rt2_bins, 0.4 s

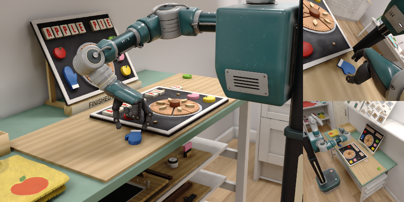R 378 106 57, -4 0 -100, -85 -53 3, 60, tips 15 9 124, 24 85 126, 7 84 126, -9 40 66, -21 39 59. Base. Camera -315 965 480, 56 -77 -30, -81 -58 -2

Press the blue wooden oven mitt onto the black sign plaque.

0 126 127 110 127 127 128 95 128 128 128 128 128 128 128 128 128 128 128 128 128 128 128 128 128 128
